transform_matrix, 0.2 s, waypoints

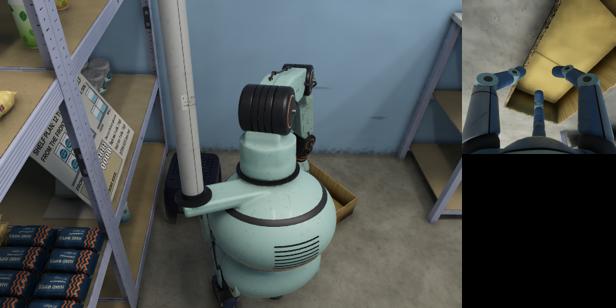R 334 -325 174, 0 0 -100, 35 -94 0, 50, tips 0 -33 146, 29 16 147, -29 17 147. Base. Camera -718 313 1393, 71 -23 -66, -28 -96 2
matrix: 0.936 0.353 0.003 0.334 0.353 -0.936 0.000 -0.325 0.002 0.001 -1.000 0.174; gripper: 0.050; thumb: 0.000 -0.033 0.146; index: 0.029 0.016 0.147; middle: -0.029 0.017 0.147
base: 0.000 0.000 0.000

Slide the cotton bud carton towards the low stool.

matrix: 0.936 0.353 0.003 0.332 0.353 -0.936 -0.007 -0.326 0.001 0.008 -1.000 0.164; index: 0.028 0.017 0.147
